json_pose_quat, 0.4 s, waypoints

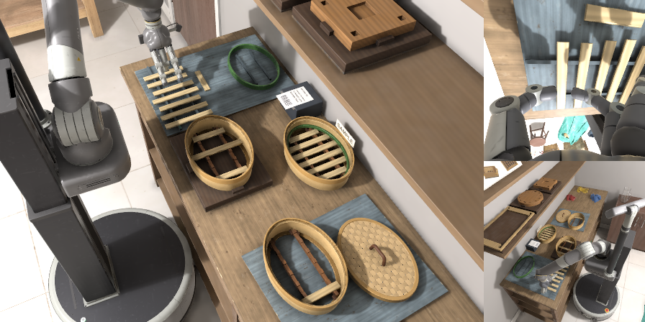R 394 432 880, 0 -13 -99, 6 -99 13, 23, tips 0 -25 158, 30 125 157, 0 22 160, -30 124 157. Base. Camera 148 -1014 2134, 23 57 -79, 93 -37 0
{"arm": {"position": [0.394, 0.432, 0.880], "rotation": [0.067, 0.997, 0.029, 0.000], "gripper": 0.023, "thumb": [0.000, -0.025, 0.158], "index": [0.030, 0.125, 0.157], "middle": [0.000, 0.022, 0.160], "ring": [-0.030, 0.124, 0.157]}, "base": [0.000, 0.000, 0.000]}

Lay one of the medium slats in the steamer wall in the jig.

{"arm": {"position": [0.392, 0.431, 0.842], "rotation": [0.059, 0.998, 0.034, 0.003], "middle": [0.000, 0.021, 0.160]}}
